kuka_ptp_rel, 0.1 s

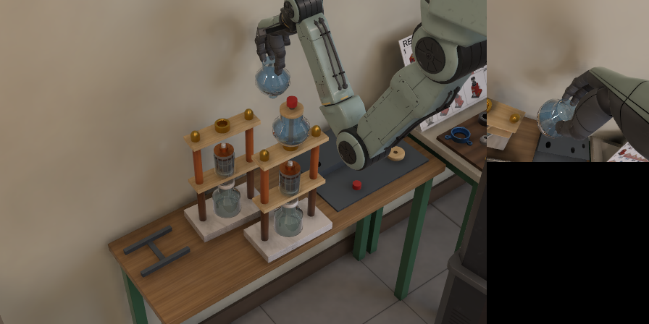R joints 10 21 123 -9 -107 8, 611 -103 463, 0 -1 -100, 92 -39 0, 46, tips 20 23 149, 32 88 150, 7 89 150, -14 52 67. Torso joints 790. Base. Camera -410 994 1509, 53 -51 -68, -71 -71 -2

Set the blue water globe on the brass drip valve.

PTP_REL {A1 -2.84, A2 0.90, A3 0.16, A4 -1.14, A5 -1.13, A6 0.97}
GRIP(30.8)
